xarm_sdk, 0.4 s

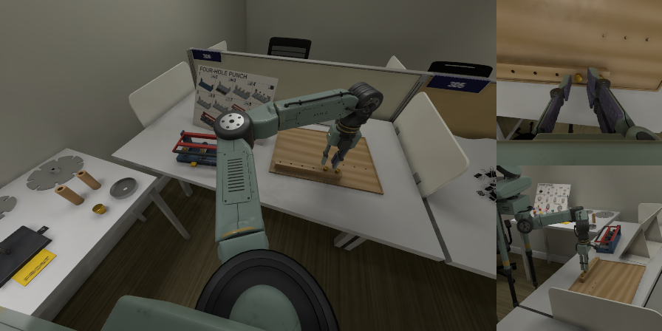R 726 -198 83, 0 0 -100, 3 -100 0, 27. Base. Head 12 48. Camera 233 16 543, 65 14 -74, 21 -98 0
arm.set_servo_cartesian([725.7, -198.4, 83.1, -180.0, -0.1, 1.5])
arm.set_gripper_position(191)
base.move(0.0, 0.0, 0.0)
head.move(11.9, 48.0)

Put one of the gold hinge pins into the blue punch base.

arm.set_servo_cartesian([726.5, -197.0, 55.1, -179.7, 0.0, 1.5])
base.move(0.0, -0.1, 0.0)
